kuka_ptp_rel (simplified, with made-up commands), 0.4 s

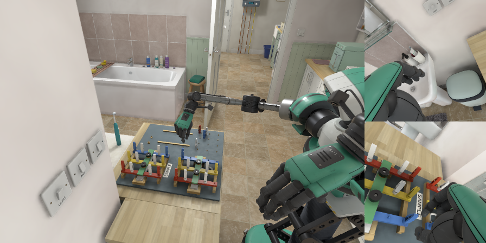R joints 73 52 -49 70 96 -76 -45, 605 -307 149, 3 3 -100, 57 82 4, 9, tips 15 30 124, 16 64 125, 7 45 65, -10 43 58, -22 41 52. L joints 119 58 -55 85 -100 111 -157, 472 346 483, 0 0 -100, -100 0 0, 96, tips 15 12 123, 21 -106 124, 4 -106 125, -13 -107 122, -28 -104 102. Torso joints 250. Base. Camera 707 603 831, -8 -84 -53, -100 9 1

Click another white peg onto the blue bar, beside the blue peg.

R: PTP_REL {A1 -4.59, A2 12.24, A3 0.38, A4 16.63, A5 -9.44, A6 8.75, A7 29.80}
R: GRIP(10.8)
R: SET_middle({middle_x -1.1, middle_y 0.4, middle_z 4.4})
R: SET_ring({ring_x 0.1, ring_y -0.8, ring_z 4.3})
R: SET_little({little_x 0.1, little_y -1.3, little_z 3.9})
